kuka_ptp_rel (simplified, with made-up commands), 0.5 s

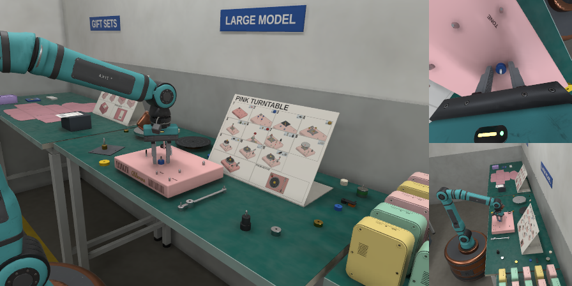R joints -37 -12 121 0 70 -66, 424 274 66, 0 0 -100, -97 -23 0, 34. Base. Camera 579 -756 460, 2 95 -30, 100 -1 3

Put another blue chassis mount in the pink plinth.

PTP_REL {A1 0.41, A2 -0.76, A3 -3.82, A4 0.00, A5 4.65, A6 -0.91}
